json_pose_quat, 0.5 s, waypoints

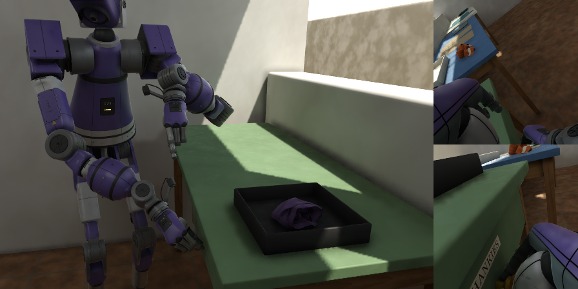R 561 121 691, 21 69 -69, 95 -30 -1, 3, tips 15 33 123, 16 57 123, 7 45 63, -10 43 56. L 455 86 953, 0 0 -100, -95 30 0, 73, tips 15 13 123, 15 -106 124, 7 -44 75, -10 -40 66. Base. Camera 1322 -261 1230, -84 48 -27, 49 87 1
{"right": {"position": [0.561, 0.121, 0.691], "rotation": [0.236, -0.743, -0.541, -0.316], "gripper": 0.003, "thumb": [0.015, 0.033, 0.123], "index": [0.016, 0.057, 0.123], "middle": [0.007, 0.045, 0.063], "ring": [-0.010, 0.043, 0.056]}, "left": {"position": [0.455, 0.086, 0.953], "rotation": [0.002, -0.591, 0.807, 0.000], "gripper": 0.073, "thumb": [0.015, 0.013, 0.123], "index": [0.015, -0.106, 0.124], "middle": [0.007, -0.044, 0.075], "ring": [-0.010, -0.040, 0.066]}, "base": [0.000, 0.000, 0.000]}

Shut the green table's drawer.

{"right": {"position": [0.565, 0.130, 0.690], "rotation": [0.238, -0.739, -0.541, -0.323], "gripper": 0.000, "thumb": [0.019, 0.062, 0.110], "index": [0.021, 0.033, 0.111]}, "left": {"position": [0.459, 0.090, 0.951], "rotation": [0.001, -0.591, 0.807, 0.000], "gripper": 0.072, "thumb": [0.015, 0.012, 0.122], "index": [0.015, -0.106, 0.123], "middle": [0.007, -0.044, 0.074]}}
